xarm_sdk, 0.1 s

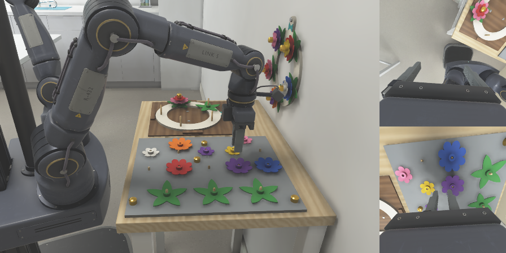R 499 -289 62, 0 0 -100, -31 -95 0, 23. L 299 278 252, 0 0 -100, 0 -100 0, 110. Base. Camera 127 -875 473, 33 82 -47, 93 -37 1
right.set_servo_cartesian([498.8, -289.0, 62.1, -179.8, 0.0, -18.2])
right.set_gripper_position(178)
left.set_servo_cartesian([298.9, 277.7, 251.7, 180.0, 0.1, 0.0])
left.set_gripper_position(850)
base.move(0.0, 0.0, 0.0)

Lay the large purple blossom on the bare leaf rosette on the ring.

right.set_servo_cartesian([491.8, -318.4, 56.4, -180.1, 0.0, -18.3])
left.set_servo_cartesian([299.0, 277.6, 251.7, 180.0, 0.2, 0.0])
